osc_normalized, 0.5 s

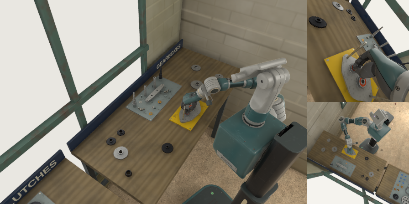R 431 -68 49, 0 0 -100, 65 76 0, 0, tips 15 45 122, 23 53 124, 6 52 123, -10 40 61, -21 40 55. Base. Camera -183 626 1091, 55 -40 -73, -59 -81 0

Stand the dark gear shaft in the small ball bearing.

[-0.002, 0.001, 0.004, 0.000, 0.000, 0.000, 0.94, -0.010, -0.094, 0.037, 0.004, 0.039, 0.019, 0.001, 0.041, 0.020, 0.001, -0.001, 0.032, -0.002, -0.001, 0.028, 0.000, 0.000, 0.000]
